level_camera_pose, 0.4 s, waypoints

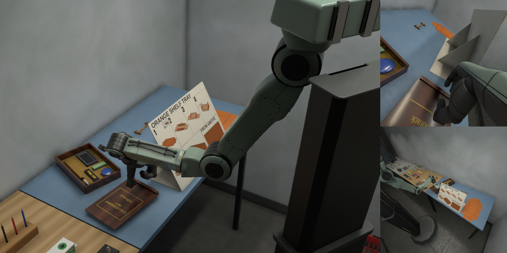R -170 1036 1219, -4 100 -6, 61 7 79, 24, tips 22 25 128, 23 84 130, 8 53 90, -13 48 80. Base. Camera 1093, 1 54 84, 100 -2 0
R458759555496600494561507579024t500500500i500500500m500500500r500500500 B500500500

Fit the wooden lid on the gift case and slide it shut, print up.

R459764559495600494562508578017t500505500i500498500
